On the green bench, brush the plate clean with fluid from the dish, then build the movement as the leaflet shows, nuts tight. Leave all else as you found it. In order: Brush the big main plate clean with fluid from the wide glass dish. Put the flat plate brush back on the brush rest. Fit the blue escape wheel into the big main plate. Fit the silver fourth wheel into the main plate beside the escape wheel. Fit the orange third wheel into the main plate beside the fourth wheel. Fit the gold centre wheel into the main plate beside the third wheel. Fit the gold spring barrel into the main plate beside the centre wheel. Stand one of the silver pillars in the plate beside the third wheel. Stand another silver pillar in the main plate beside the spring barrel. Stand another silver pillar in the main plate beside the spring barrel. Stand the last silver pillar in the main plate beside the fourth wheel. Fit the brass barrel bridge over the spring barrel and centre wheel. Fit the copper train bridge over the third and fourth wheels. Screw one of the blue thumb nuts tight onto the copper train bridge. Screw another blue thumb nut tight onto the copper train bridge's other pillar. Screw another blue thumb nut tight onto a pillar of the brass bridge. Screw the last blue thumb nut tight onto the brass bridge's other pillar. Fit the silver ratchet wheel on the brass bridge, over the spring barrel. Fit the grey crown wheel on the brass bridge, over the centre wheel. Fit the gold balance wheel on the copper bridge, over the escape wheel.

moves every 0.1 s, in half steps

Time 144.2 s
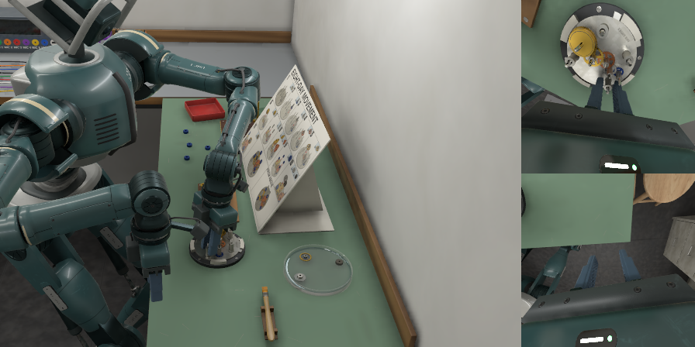C533 R464702455500600500527500404040e392659439 L485727515490599492560500420018e500661593

L501478499
L501464499
L500456500
L498464507500498500500
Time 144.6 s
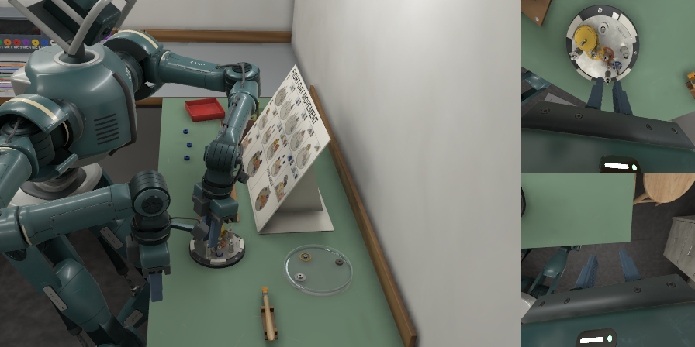C533 R464702455500600500527500404040e392659439 L486721515490599491560499420018e500657594

L499474517500494500500
L500480541503486500500
L499482566504476499540e518474557
L498488589504468496540e520472577
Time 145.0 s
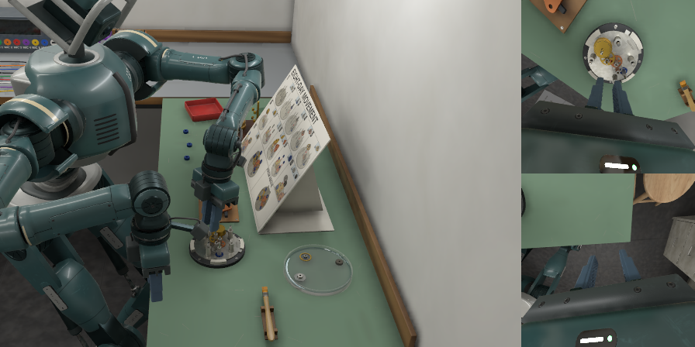C533 R464702455500600500527500404040e392659439 L485715524491599492568500427021e503653602

L497496606504462496540e518474593
L499504610506460497540e513482597
L499510610506460497540e506490592
L497514609507462499540e501492592
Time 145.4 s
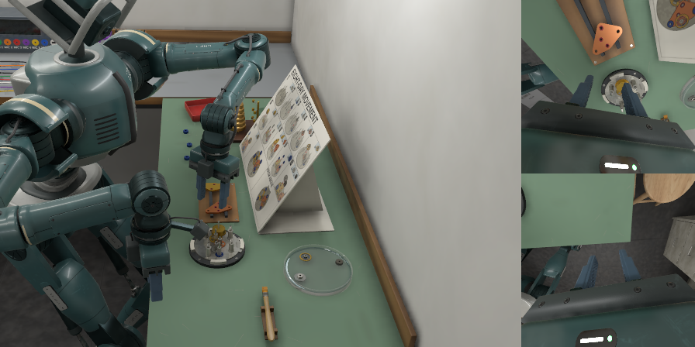C533 R464702455500600500527500404040e392659439 L485715547497600493587499450057e506649623

L496516610507462499500
L497520609507460499500
L497526606507462499500
L496530596507466499500
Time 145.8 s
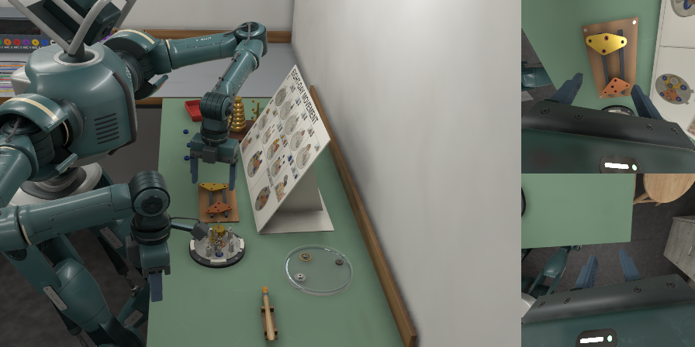C533 R464702455500600500527500404040e392659439 L484719571500600497598500478088e503649644

L495534583506470500500
L498530557506480500500e484510542
L500524530503490500500
L501514510
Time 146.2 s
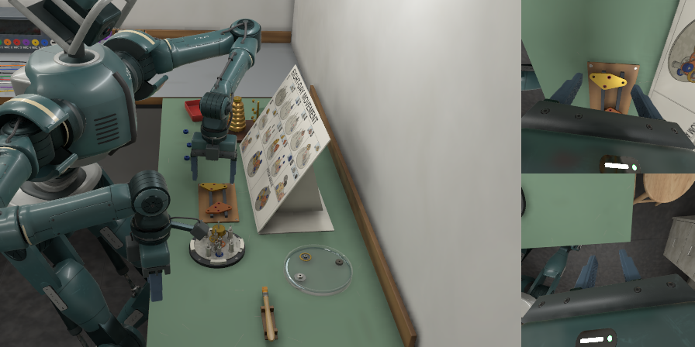C533 R464702455500600500527500404040e392659439 L484726585500600499600500494088e500652656

hold
L500502500
hold
hold
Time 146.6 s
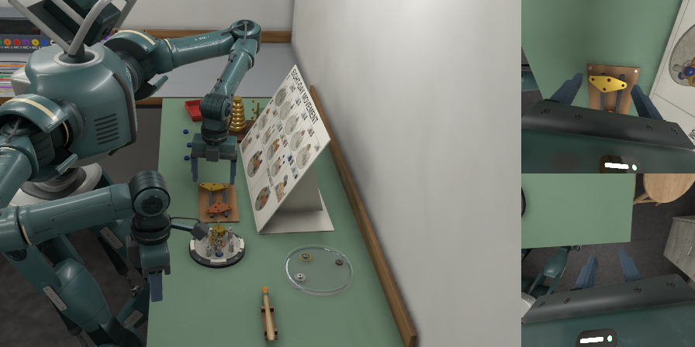C533 R464702455500600500527500404040e392659439 L484727585500600500600500494088e500653656

hold
L500508497
L500514494
L502518496
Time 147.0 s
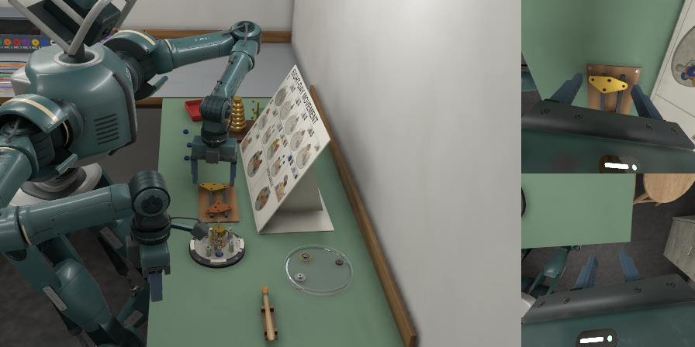C533 R464702455500600500527500404040e392659439 L484728584500600500600500494088e500654655

L501518499
L500512500
L500504500500498500500
L500502500
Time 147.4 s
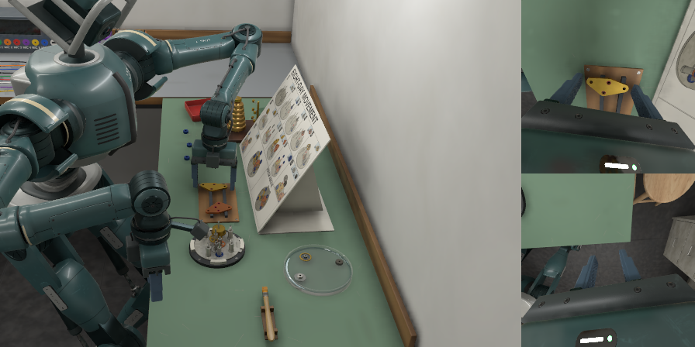C533 R464702455500600500527500404040e392659439 L484731584500600500600500495088e501655655

hold
hold
L500500500500500500472
hold
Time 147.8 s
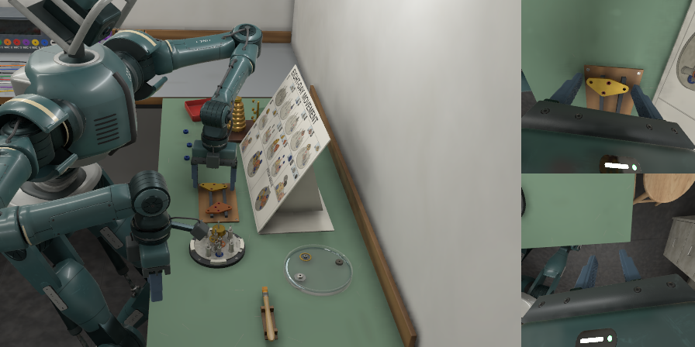C533 R464702455500600500527500404040e392659439 L484731584500600500600500495088e501655655

hold
hold
hold
hold
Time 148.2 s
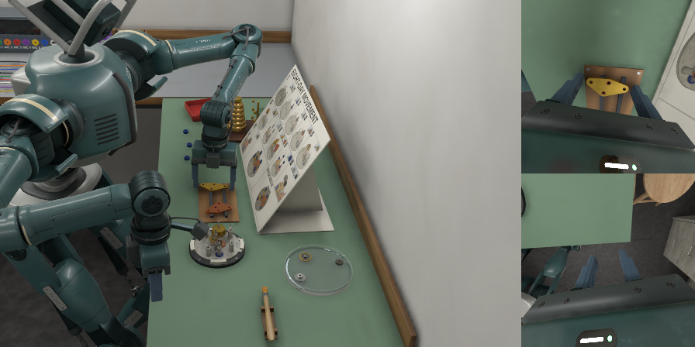C533 R464702455500600500527500404040e392659439 L484731584500600500600500495081e501655655

hold
hold
hold
hold
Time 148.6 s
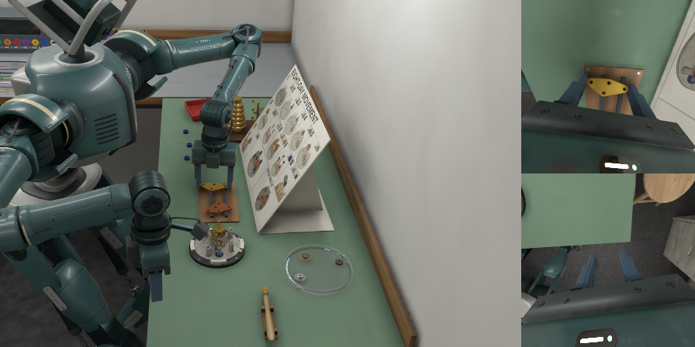C533 R464702455500600500527500404040e392659439 L484731584500600500600500495072e501655655

L500492500
L499484499
L500478492
L502474479
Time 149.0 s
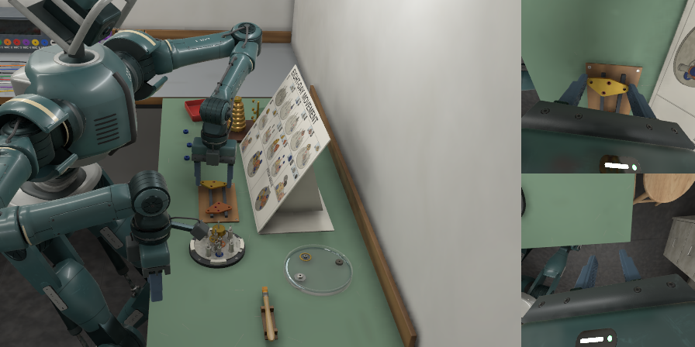C533 R464702455500600500527500404040e392659439 L484729584500600500600500495071e501654654

L506470456
L508468430
L511468411e519474409
L511470403e515478404
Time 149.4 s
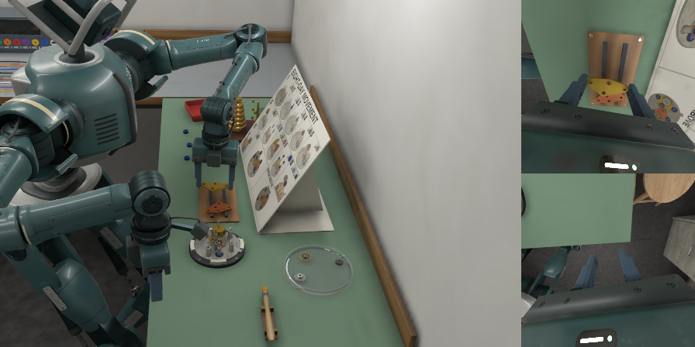C533 R464702455500600500527500404040e392659439 L486721569500600500600500495071e504649640

L511474400e508488400
L511480397500500500500
L513484396
L512488401499498499500
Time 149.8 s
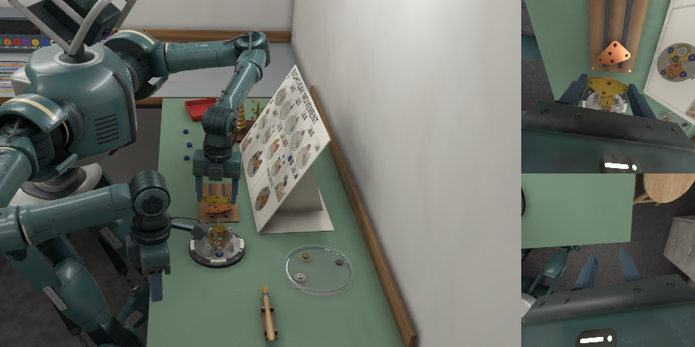C533 R464702455500600500527500404040e392659439 L488717547500600501600500495071e505648618

L509496415
L507504434
L506512459
L503516483
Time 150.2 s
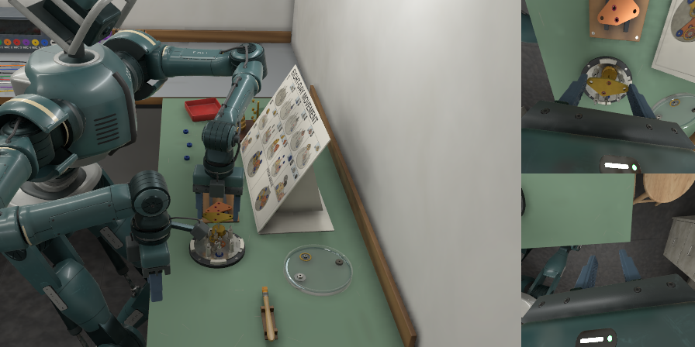C533 R464702455500600500527500404040e392659439 L489717532500600500600500496071e503650605

L501512499
L501504501
hold
hold
